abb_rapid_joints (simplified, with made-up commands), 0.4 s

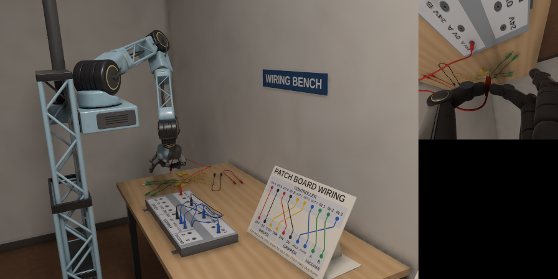R joints -49 73 -28 143 -41 -78 -77, 394 229 192, 18 56 -81, -88 46 12, 4, tips 0 -16 159, 30 94 176, 0 12 159, -30 101 174. Torso joints 828. Base. Camera -149 -1488 765, 39 89 -24, 91 -41 -5
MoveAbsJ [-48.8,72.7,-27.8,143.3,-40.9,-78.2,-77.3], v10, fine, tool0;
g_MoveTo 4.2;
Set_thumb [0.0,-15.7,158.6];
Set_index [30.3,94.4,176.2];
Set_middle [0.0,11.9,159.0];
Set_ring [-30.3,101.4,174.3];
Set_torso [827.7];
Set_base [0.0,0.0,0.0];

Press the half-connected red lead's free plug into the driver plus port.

MoveAbsJ [-34.6,86.5,-15.3,140.8,-37.4,-92.2,-106.3], v300, fine, tool0;
g_MoveTo 0.0;
Set_thumb [0.0,0.9,147.1];
Set_index [30.3,94.3,176.8];
Set_middle [0.0,-12.2,142.2];
Set_ring [-30.3,107.5,170.2];
